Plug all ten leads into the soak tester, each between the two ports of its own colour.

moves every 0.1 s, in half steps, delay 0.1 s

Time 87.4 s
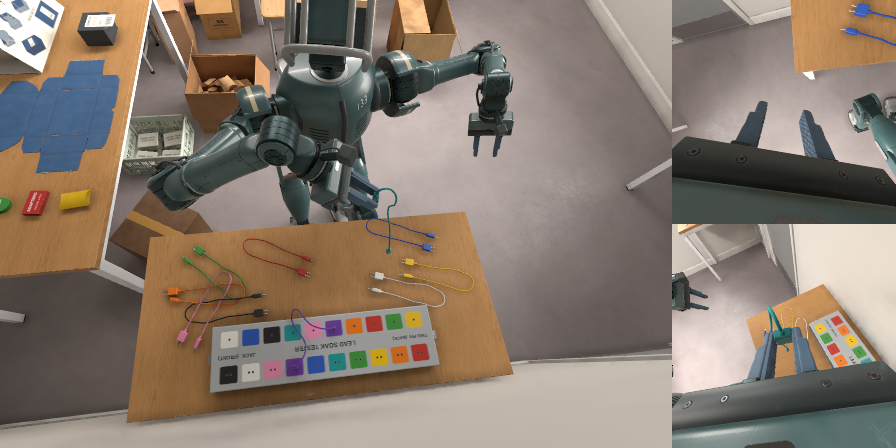C565 R523640323578562489486500401021e421651335 L619700396525593471407531520042e626682476

hold
hold
hold
hold
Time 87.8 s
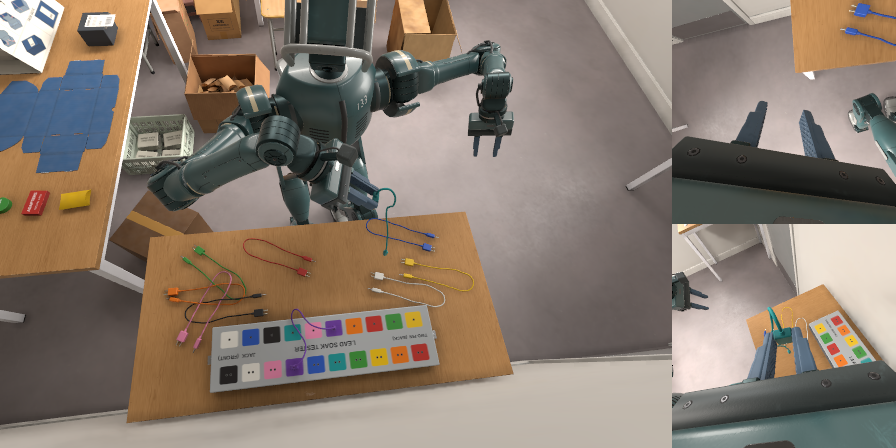C565 R523640323578562489486500401021e421651335 L619700396525593471407531520042e626682476

hold
hold
hold
hold
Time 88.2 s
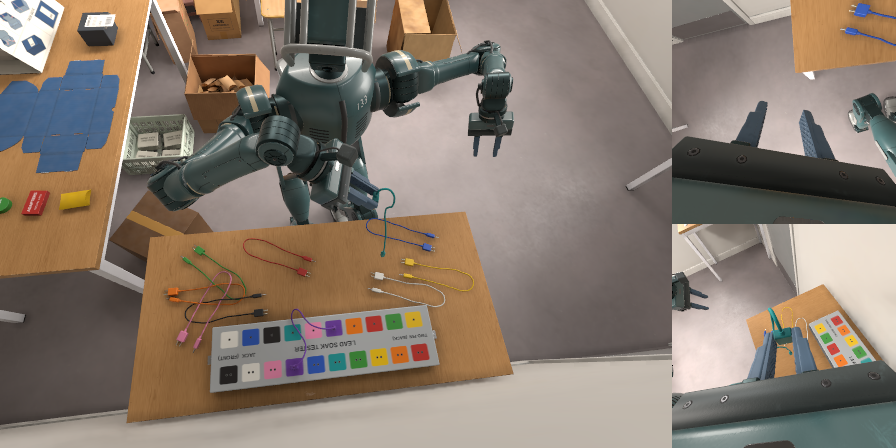C565 R523640323578562489486500401021e421651335 L619700396525593471407531520042e626682476

hold
hold
hold
hold
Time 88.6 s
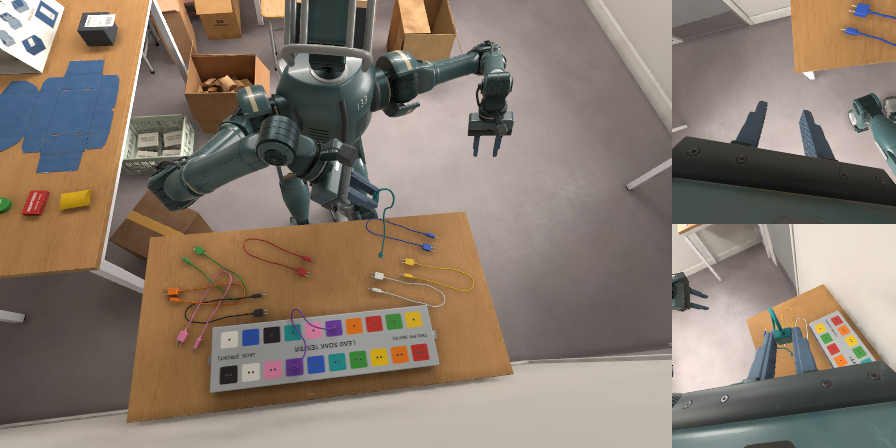C565 R523640323578562489486500401021e421651335 L619700396525593471407531520042e626682476

hold
hold
hold
hold
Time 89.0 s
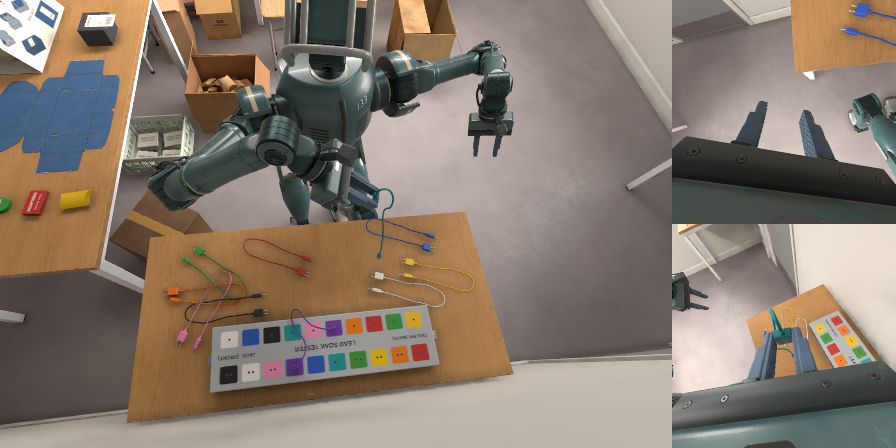C565 R523640323578562489486500401021e421651335 L619700396525593471407531520042e626682476

hold
hold
hold
hold
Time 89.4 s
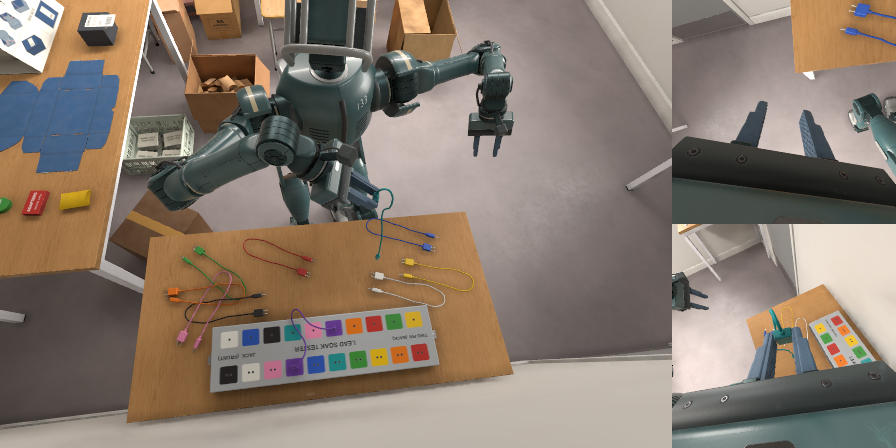C565 R523640323578562489486500401021e421651335 L619700396525593471407531520042e626682476

hold
hold
hold
hold
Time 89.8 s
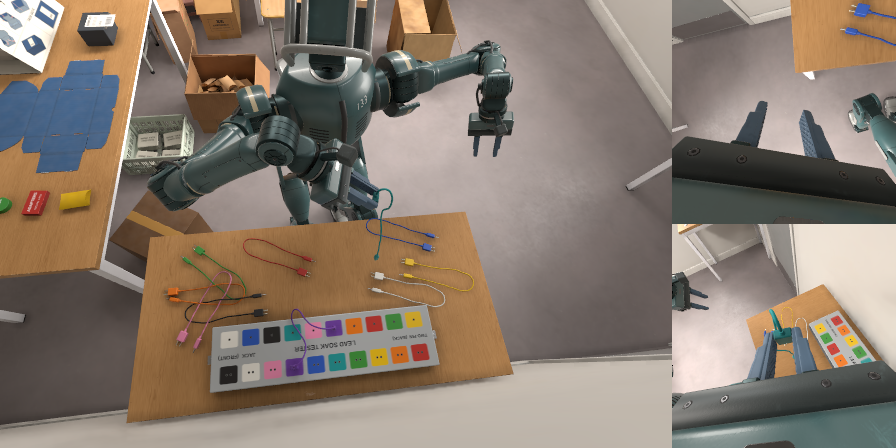C565 R523640323578562489486500401021e421651335 L619700396525593471407531520042e626682476

hold
hold
hold
hold
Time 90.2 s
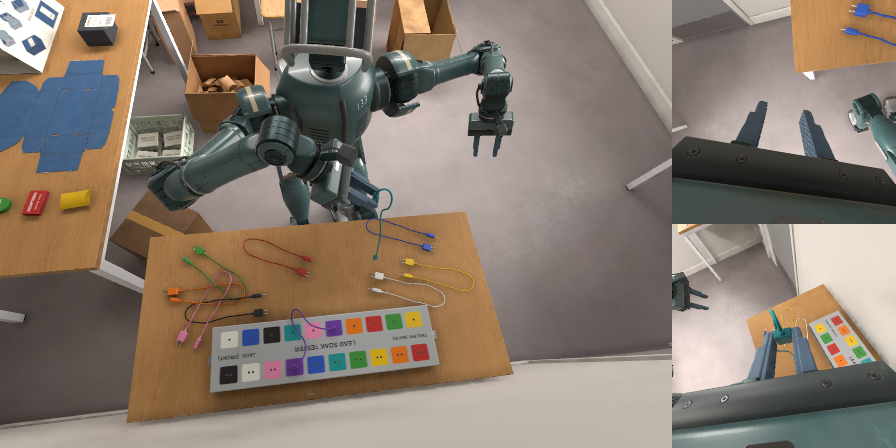C565 R523640323578562489486500401021e421651335 L619700396525593471407531520042e626682476

hold
hold
hold
hold
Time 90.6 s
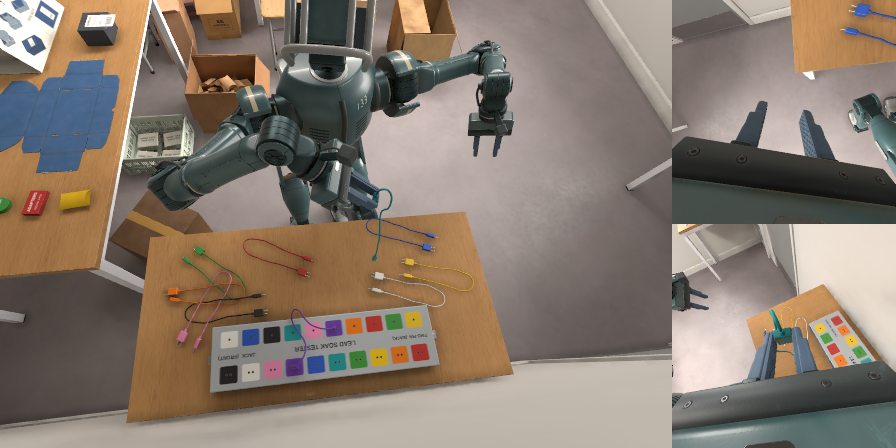C565 R523640323578562489486500401021e421651335 L619700396525593471407531520042e626682476

hold
hold
hold
hold
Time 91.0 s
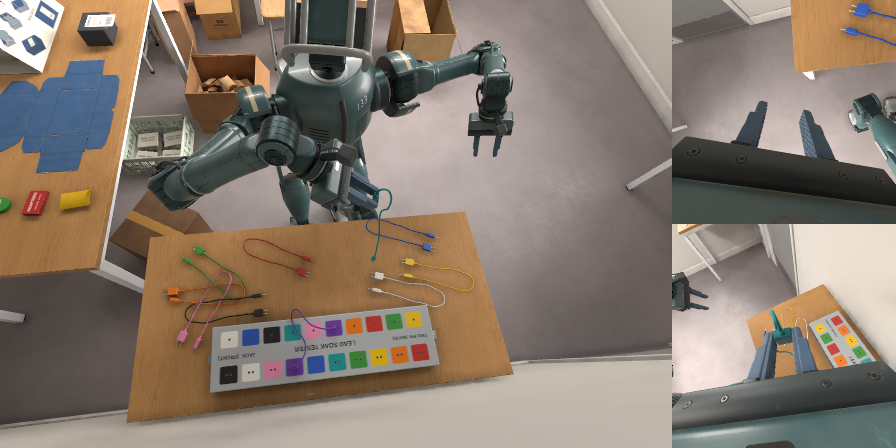C565 R523640323578562489486500401021e421651335 L619700396525593471407531520042e626682476

hold
hold
hold
hold
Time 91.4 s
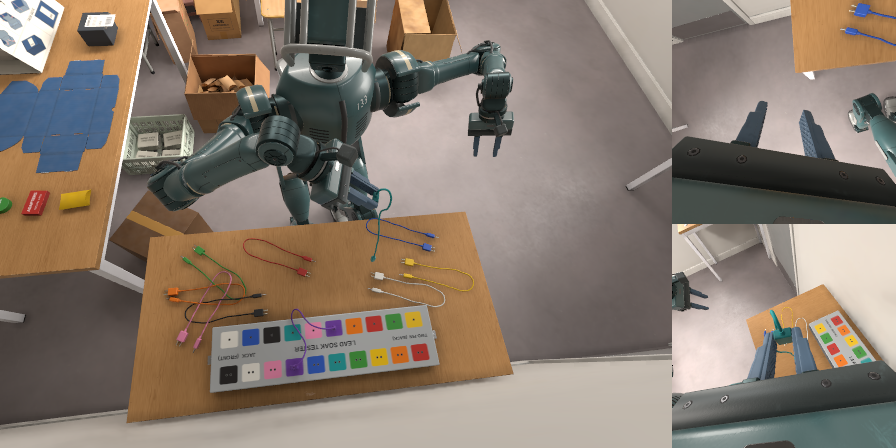C565 R523640323578562489486500401021e421651335 L619700396525593471407531520042e626682476

hold
hold
hold
R487498505502506502500
R470496513503512505500
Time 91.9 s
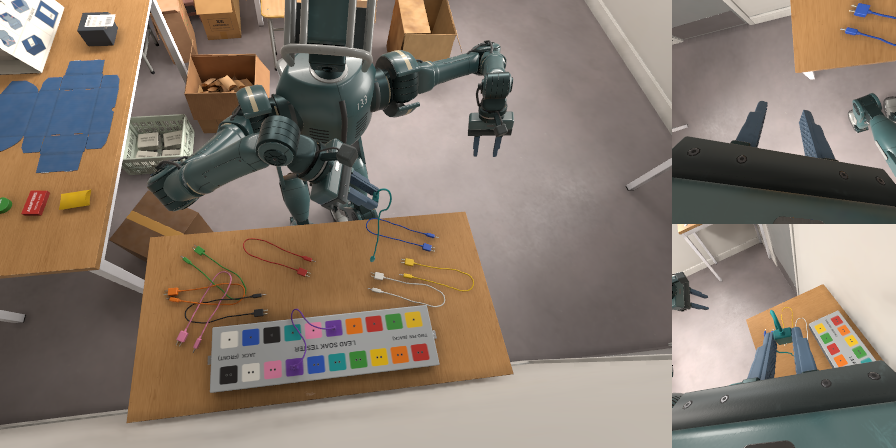C565 R523640323578562489486500401021e421651335 L619700396525593471407531520042e626682476

R444492524504516509500e462484524
R421492531506522511500e450484533
R409504532508524510500e440498535
R417522524506524511500
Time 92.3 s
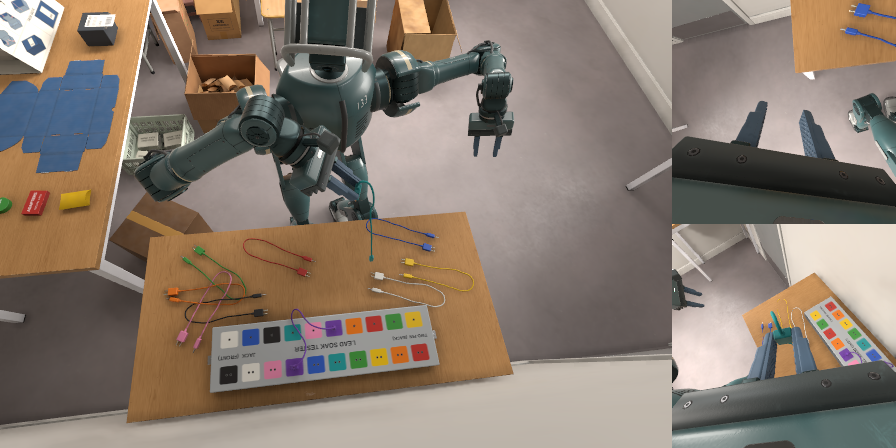C565 R512638328572567482473502404021e413648340 L620700396525593471407531520042e626682476

R459552499506526511500
R506576472506526509500
R527588453504526507500
R527586445502528508500
